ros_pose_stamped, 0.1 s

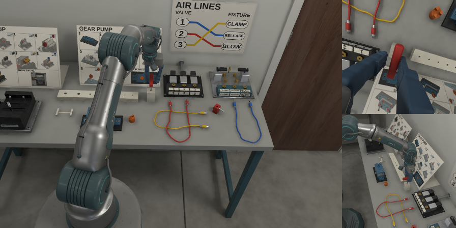R 709 31 978, 0 1 -100, -30 95 1, 28. Camera -330 -312 1928, 66 14 -73, 27 -96 6
pose: {position: {x: 0.7086, y: 0.0307, z: 0.9778}, orientation: {x: 0.151, y: -0.989, z: -0.004, w: 0.001}}
gripper: {position: 0.0277}

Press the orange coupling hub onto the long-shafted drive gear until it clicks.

pose: {position: {x: 0.7087, y: 0.0304, z: 0.9777}, orientation: {x: 0.151, y: -0.989, z: -0.003, w: 0.001}}
